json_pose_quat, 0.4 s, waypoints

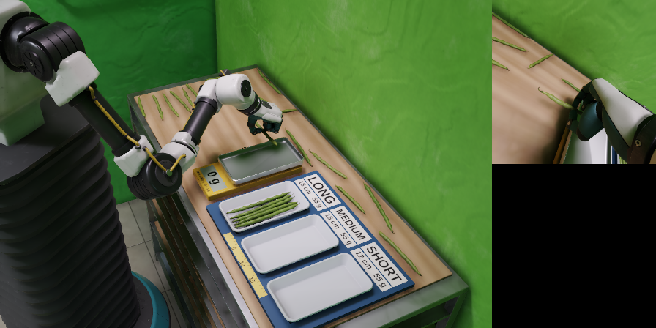R 450 -433 70, 5 8 -100, 83 -55 0, 0, tips 17 34 106, 19 54 108, 6 44 67, -10 41 59, -22 40 54. Base. Camera -597 -1001 966, 65 39 -65, 51 -86 0
{"arm": {"position": [0.450, -0.433, 0.070], "rotation": [0.024, -0.880, -0.473, -0.042], "gripper": 0.000, "thumb": [0.017, 0.034, 0.106], "index": [0.019, 0.054, 0.108], "middle": [0.006, 0.044, 0.067], "ring": [-0.010, 0.041, 0.059], "little": [-0.022, 0.040, 0.054]}, "base": [0.000, 0.000, 0.000]}

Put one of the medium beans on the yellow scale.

{"arm": {"position": [0.444, -0.487, 0.056], "rotation": [0.039, -0.896, -0.435, -0.075], "thumb": [0.017, 0.035, 0.106], "index": [0.019, 0.052, 0.106], "middle": [0.006, 0.045, 0.067], "little": [-0.021, 0.040, 0.053]}}
